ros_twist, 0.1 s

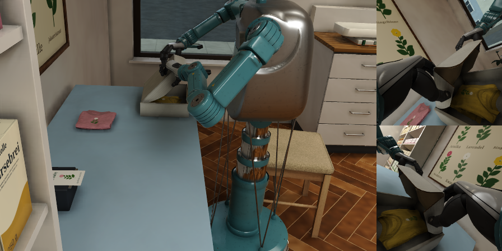R 421 -267 173, 20 59 -78, 54 60 59, 49, tips 15 15 125, 21 79 125, 4 79 125. L 395 -53 174, 33 -54 -78, -66 46 -59, 49, tips 15 -15 125, 21 -79 126, 4 -79 125. Base. Camera 231 1484 710, 4 -90 -44, -100 -7 5

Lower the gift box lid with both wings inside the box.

right_twist: {linear: {x: 0.000, y: 0.000, z: 0.000}, angular: {x: 0.00, y: 0.00, z: 0.00}}
right_gripper: {position: 0.048}
right_thumb: {thumb_x: 0.000, thumb_y: 0.000, thumb_z: 0.000}
right_index: {index_x: 0.000, index_y: 0.000, index_z: 0.000}
right_middle: {middle_x: 0.000, middle_y: 0.000, middle_z: 0.000}
left_twist: {linear: {x: 0.000, y: 0.000, z: 0.000}, angular: {x: 0.00, y: 0.00, z: 0.00}}
left_gripper: {position: 0.047}
left_thumb: {thumb_x: 0.000, thumb_y: 0.000, thumb_z: 0.000}
left_index: {index_x: 0.000, index_y: 0.000, index_z: 0.000}
left_middle: {middle_x: 0.000, middle_y: 0.000, middle_z: 0.000}
cmd_vel: {linear: {x: 0.000, y: 0.000}, angular: {z: 0.00}}
